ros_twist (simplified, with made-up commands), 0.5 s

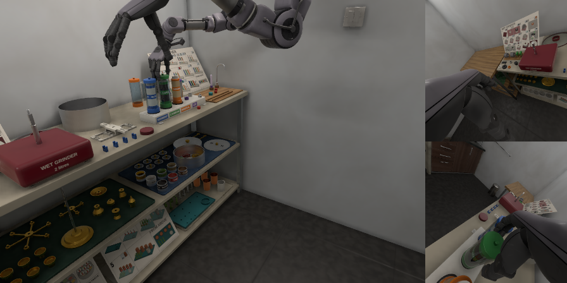R 408 -381 1015, 1 -1 -100, 70 71 -1, 71, tips 14 3 124, 24 90 125, 5 88 125, -11 40 66, -27 38 59. L 553 284 1184, 0 0 -100, -100 0 0, 96, tips 15 12 123, 26 -105 124, 5 -106 125, -16 -106 122, -40 -102 103. Base. Camera 609 891 1252, -30 -86 -42, -94 34 -3

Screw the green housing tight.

right_twist: {linear: {x: 0.001, y: -0.001, z: 0.002}, angular: {x: 0.00, y: -0.01, z: 0.51}}
right_gripper: {position: 0.038}
right_thumb: {thumb_x: 0.001, thumb_y: 0.024, thumb_z: 0.000}
right_index: {index_x: -0.002, index_y: -0.023, index_z: 0.000}
right_middle: {middle_x: 0.000, middle_y: -0.024, middle_z: -0.001}
right_ring: {ring_x: 0.000, ring_y: 0.000, ring_z: 0.000}
right_little: {little_x: 0.000, little_y: 0.000, little_z: 0.000}
left_twist: {linear: {x: 0.000, y: 0.000, z: 0.000}, angular: {x: 0.00, y: 0.00, z: 0.00}}
left_gripper: {position: 0.096}
left_thumb: {thumb_x: 0.000, thumb_y: 0.000, thumb_z: 0.000}
left_index: {index_x: 0.000, index_y: 0.000, index_z: 0.000}
left_middle: {middle_x: 0.000, middle_y: 0.000, middle_z: 0.000}
left_ring: {ring_x: 0.000, ring_y: 0.000, ring_z: 0.000}
left_little: {little_x: 0.000, little_y: 0.000, little_z: 0.000}
cmd_vel: {linear: {x: 0.000, y: 0.000}, angular: {z: 0.000}}
